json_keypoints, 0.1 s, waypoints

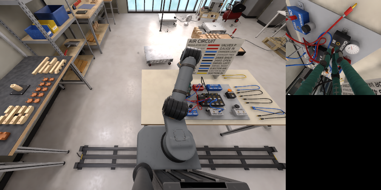R 546 -280 87, -21 -45 -87, 38 78 -50, 15. Base. Head 0 57. Camera 10 168 841, 54 0 -84, 0 -100 0
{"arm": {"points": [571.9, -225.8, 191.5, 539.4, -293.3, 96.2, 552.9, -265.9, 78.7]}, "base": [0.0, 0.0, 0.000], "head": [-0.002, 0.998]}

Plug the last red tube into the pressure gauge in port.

{"arm": {"points": [577.1, -212.8, 186.9, 547.5, -274.5, 87.8, 555.1, -259.0, 77.8]}, "base": [0.0, -0.6, 0.000]}
